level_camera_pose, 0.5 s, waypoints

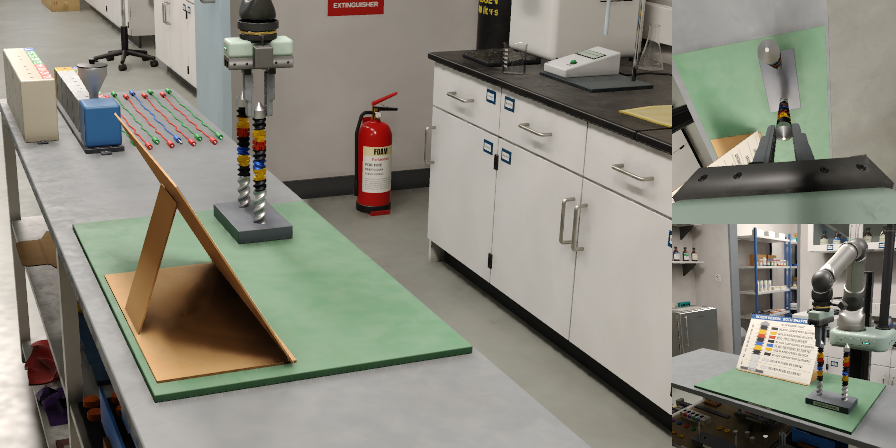R -127 416 1865, 0 100 0, 96 0 28, 22. Base. Camera 661, 0 32 95, 100 -1 0
R468604716500600500596500528022 B500500500

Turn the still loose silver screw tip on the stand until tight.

R468604716500600500565500424000
